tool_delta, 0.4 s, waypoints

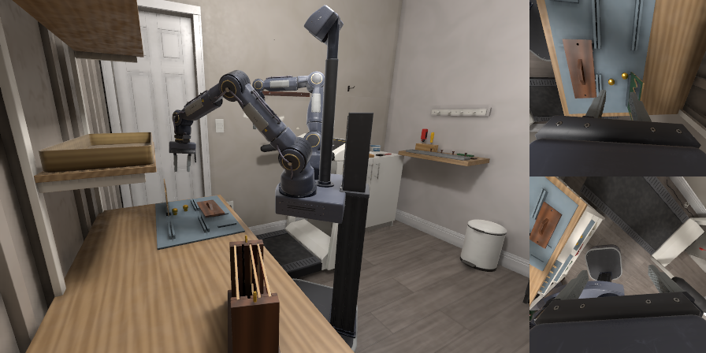R -33 76 1437, 0 100 0, 37 0 93, 110. L -374 245 1072, -9 100 -4, -92 -10 -37, 42. Base. Camera 471, 0 25 97, 100 0 0

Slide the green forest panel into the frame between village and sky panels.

R500500500 L417547552498499496500 B500500500
